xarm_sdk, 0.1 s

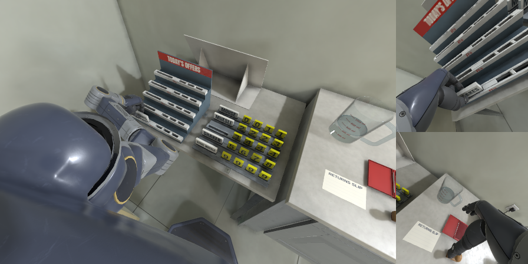R 516 -338 1119, 0 0 -100, 100 0 0, 96, tips 15 -12 123, 21 106 124, 4 106 125, -13 107 122, -28 104 102. L 390 554 853, 4 1 -100, -100 -8 -4, 1, tips 15 -35 125, 16 -57 125, 6 -45 63, -10 -42 56, -22 -42 51. Base. Head 32 56. Camera 93 37 1471, 48 30 -83, 53 -85 0
right.set_servo_cartesian([516.2, -338.4, 1119.0, -179.9, -0.2, 90.0])
right.set_gripper_position(850)
right.move_thumb(14.9, -12.0, 123.1)
right.move_index(21.1, 105.6, 124.2)
right.move_middle(3.9, 106.3, 125.3)
right.move_ring(-12.5, 106.7, 121.6)
right.move_little(-28.1, 104.4, 102.2)
left.set_servo_cartesian([390.4, 554.3, 853.1, -177.9, 0.5, -85.4])
left.set_gripper_position(6)
left.move_thumb(15.1, -35.5, 124.6)
left.move_index(16.0, -57.3, 125.4)
left.move_middle(6.4, -45.0, 62.6)
left.move_ring(-9.9, -42.4, 56.4)
left.move_little(-22.0, -42.0, 51.2)
base.move(0.0, 0.0, 0.0)
head.move(32.1, 55.6)

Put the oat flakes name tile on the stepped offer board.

right.set_servo_cartesian([516.5, -337.8, 1119.2, -179.9, -0.1, 90.0])
left.set_servo_cartesian([390.1, 554.7, 860.5, -178.0, 0.5, -85.4])
left.set_gripper_position(42)
left.move_thumb(15.1, -32.5, 124.6)
left.move_index(16.0, -61.3, 125.4)
left.move_middle(6.3, -45.0, 62.5)
left.move_ring(-10.0, -41.3, 56.2)
left.move_little(-21.7, -42.0, 51.3)
base.move(0.1, 0.1, 0.0)
head.move(32.0, 55.6)
